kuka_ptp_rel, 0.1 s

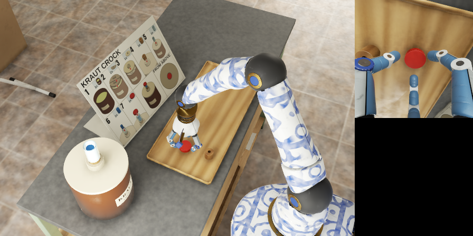R joints 32 36 16 109 -15 37 13, 481 -147 895, 1 1 -100, 94 -34 1, 55, tips 0 -36 146, 31 18 147, -31 18 147. Torso joints 570. Base. Camera 154 560 2068, 27 -54 -80, -90 -43 -2

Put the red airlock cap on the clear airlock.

PTP_REL {A1 -0.17, A2 0.99, A3 -0.30, A4 -0.53, A5 -0.23, A6 -0.44, A7 0.02}
GRIP(55.5)
